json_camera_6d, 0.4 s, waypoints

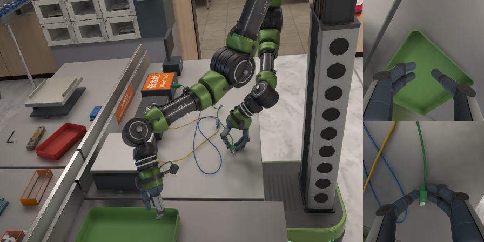R 197 91 1331, -11 83 55, 99 4 13, 14, tips 0 -16 145, 12 15 147, -12 15 146. L -76 252 997, 6 85 53, 45 45 -77, 29, tips 0 24 146, 12 -23 147, -12 -23 147. Base. Camera 866, -14 -82 -56
{"right": {"position": [0.197, 0.091, 1.331], "rotation": [-0.082, -0.555, 0.828, 0.991, 0.043, 0.127], "gripper": 0.014, "thumb": [0.000, -0.016, 0.145], "index": [0.012, 0.015, 0.147], "middle": [-0.012, 0.015, 0.146]}, "left": {"position": [-0.076, 0.252, 0.997], "rotation": [0.893, -0.282, 0.352, 0.447, 0.450, -0.773], "gripper": 0.029, "thumb": [0.000, 0.024, 0.146], "index": [0.012, -0.023, 0.147], "middle": [-0.012, -0.023, 0.147]}, "base": [0.000, 0.000, 0.000]}

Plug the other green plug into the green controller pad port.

{"right": {"position": [0.195, 0.093, 1.332], "rotation": [-0.083, -0.557, 0.827, 0.995, -0.005, 0.096], "gripper": 0.013, "thumb": [0.000, -0.016, 0.146], "index": [0.012, 0.015, 0.147], "middle": [-0.012, 0.014, 0.147]}, "left": {"position": [-0.076, 0.253, 0.997], "rotation": [0.893, -0.279, 0.352, 0.445, 0.444, -0.777], "gripper": 0.029, "thumb": [0.000, 0.024, 0.146], "index": [0.012, -0.023, 0.147], "middle": [-0.012, -0.023, 0.147]}, "base": [0.000, 0.000, 0.000]}
